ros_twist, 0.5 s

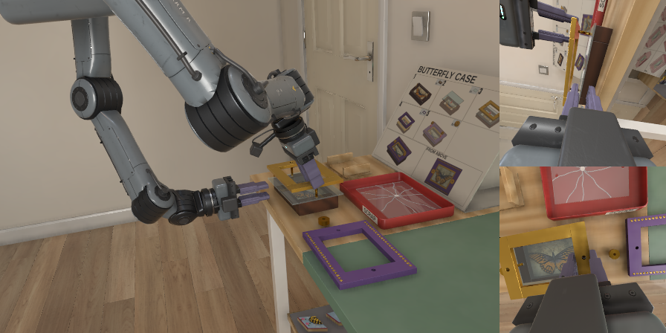R 448 -6 80, 37 1 -93, 2 -100 0, 27. L 350 89 33, 100 2 0, 0 0 -100, 18. Base. Camera 90 -893 474, 21 91 -35, 96 -26 -9

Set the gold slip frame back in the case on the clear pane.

right_twist: {linear: {x: 0.000, y: 0.001, z: -0.022}, angular: {x: 0.00, y: 0.00, z: 0.00}}
right_gripper: {position: 0.000}
left_twist: {linear: {x: 0.000, y: 0.000, z: 0.000}, angular: {x: 0.00, y: 0.00, z: 0.00}}
left_gripper: {position: 0.018}
cmd_vel: {linear: {x: 0.000, y: 0.000}, angular: {z: 0.000}}
